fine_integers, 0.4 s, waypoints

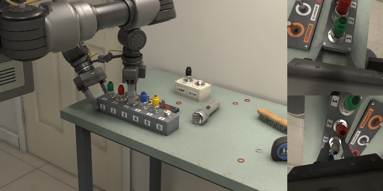R 552 -82 71, 0 0 -100, 79 62 0, 36. L 528 41 20, 8 -61 -79, -99 -14 0, 70. Base. Camera -449 -1148 723, 64 65 -40, 71 -70 1
55180,-8231,7134,13751,28230,-14,3590,52754,4113,2013,19798,-17236,6805,6953,0,0,0

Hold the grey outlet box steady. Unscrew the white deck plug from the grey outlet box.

55221,-8155,7207,25869,17792,-14,3590,52751,4094,1997,19813,-17253,6772,5955,18,0,0
